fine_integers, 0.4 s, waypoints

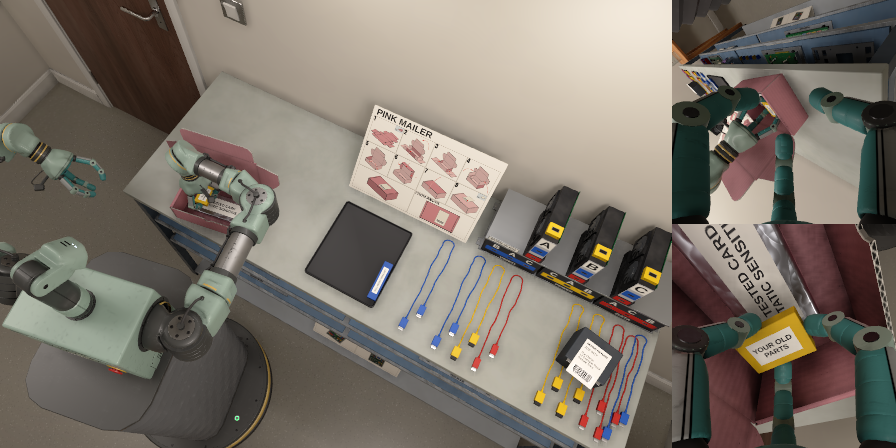R 496 23 57, -1 0 -100, -46 89 0, 45, tips 0 -31 146, 25 14 146, -28 15 146. L 393 305 158, -4 -71 -70, 4 70 -71, 50, tips 0 33 147, 28 -16 146, -28 -16 146. Base. Camera -84 -607 1492, 39 13 -91, 30 -95 0
49587,2276,5732,7445,-30470,-39,4475,0,-3088,14631,2455,1361,14571,-2831,1528,14554,39326,30455,15801,-781,-28788,12101,4968,0,3327,14651,2830,-1632,14620,-2826,-1623,14620,0,0,0

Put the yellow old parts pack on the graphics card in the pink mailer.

49563,2315,3500,7465,-30496,-33,2944,-100,-1890,14234,2119,982,14450,-1806,485,14124,39297,30473,15816,-785,-28793,12090,5028,0,3331,14670,2854,-1658,14629,-2851,-1649,14629,-4,1,1
